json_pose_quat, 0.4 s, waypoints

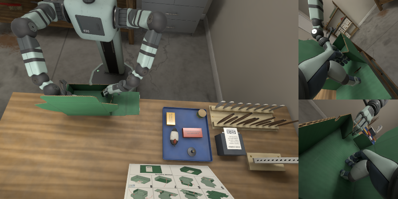R 551 18 834, 0 2 -100, 3 100 2, 25, tips 14 24 103, 17 61 104, 4 62 104, -10 66 102. L 468 172 859, 3 -17 -98, -19 97 -18, 57, tips 12 -4 105, 17 -74 106, 3 -74 105, -10 -75 102. Base. Camera 857 367 1687, -41 3 -91, -9 99 7
{"right": {"position": [0.551, 0.018, 0.834], "rotation": [0.001, -0.013, -1.000, -0.008], "gripper": 0.025, "thumb": [0.014, 0.024, 0.103], "index": [0.017, 0.061, 0.104], "middle": [0.004, 0.062, 0.104], "ring": [-0.010, 0.066, 0.102]}, "left": {"position": [0.468, 0.172, 0.859], "rotation": [0.009, -0.096, 0.991, -0.088], "gripper": 0.057, "thumb": [0.012, -0.004, 0.105], "index": [0.017, -0.074, 0.106], "middle": [0.003, -0.074, 0.105], "ring": [-0.010, -0.075, 0.102]}, "base": [0.000, 0.000, 0.000]}

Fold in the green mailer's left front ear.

{"right": {"position": [0.549, 0.014, 0.816], "rotation": [0.007, -0.014, -1.000, 0.001], "gripper": 0.038, "thumb": [0.013, 0.014, 0.105], "index": [0.017, 0.065, 0.105], "middle": [0.004, 0.064, 0.105]}, "left": {"position": [0.450, 0.146, 0.864], "rotation": [0.009, -0.096, 0.991, -0.089], "gripper": 0.058, "index": [0.017, -0.075, 0.105], "middle": [0.003, -0.075, 0.105], "ring": [-0.011, -0.075, 0.102]}}
